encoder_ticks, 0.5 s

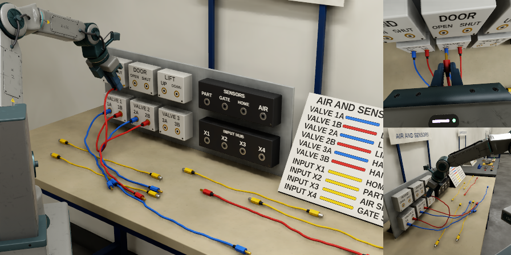R joints -5 35 -44 87 17 39 14, 626 -320 213, 30 -41 -86, -80 -61 1, 13. Torso joints 475. Base. Camera -1398 -139 847, 91 -19 -36, -21 -98 -1
1992,2448,1542,3034,2246,2489,2205,13,475,0,0,2048

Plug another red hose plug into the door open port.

2034,2477,1568,2987,2266,2494,2185,0,475,0,0,2048
